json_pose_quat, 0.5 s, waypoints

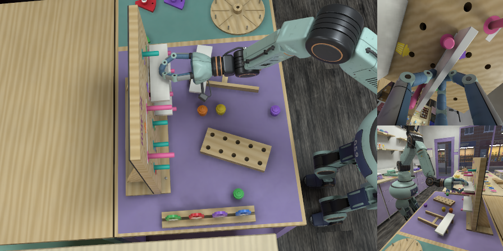R 681 -251 261, 100 -1 -6, 6 0 100, 6, tips 0 -15 145, 6 7 142, -5 7 142. Base. Camera 573 342 1368, 3 -35 -94, -100 6 -6
{"arm": {"position": [0.681, -0.251, 0.261], "rotation": [0.488, 0.519, 0.510, 0.482], "gripper": 0.006, "thumb": [0.000, -0.015, 0.145], "index": [0.006, 0.007, 0.142], "middle": [-0.005, 0.007, 0.142]}, "base": [0.000, 0.000, 0.000]}

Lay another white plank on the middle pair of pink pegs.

{"arm": {"position": [0.684, -0.257, 0.259], "rotation": [0.491, 0.519, 0.506, 0.483], "gripper": 0.010, "thumb": [0.000, 0.007, 0.131], "index": [-0.013, -0.008, 0.126], "middle": [0.014, -0.008, 0.125]}}
